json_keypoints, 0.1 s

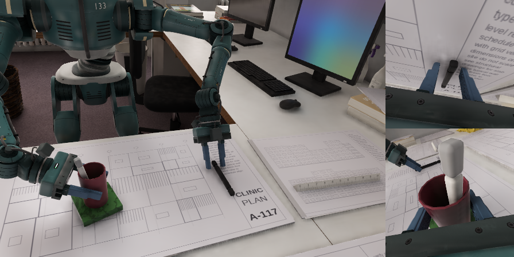R 664 5 80, 25 92 -32, 97 -26 1, 62. L 597 351 23, 57 2 -82, -2 100 0, 38. Camera 1194 34 597, -78 30 -56, 31 95 8
{"right": {"points": [634.8, -105.2, 118.6, 624.8, 15.2, 80.1, 704.0, -5.9, 80.9]}, "left": {"points": [527.9, 348.8, 120.9, 596.3, 379.6, 22.8, 597.5, 321.8, 22.5]}}

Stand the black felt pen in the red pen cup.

{"right": {"points": [634.8, -105.3, 118.9, 627.7, 14.3, 80.1, 701.2, -5.3, 80.9]}, "left": {"points": [527.9, 348.8, 121.9, 596.7, 360.7, 23.7, 597.1, 340.7, 23.6]}}
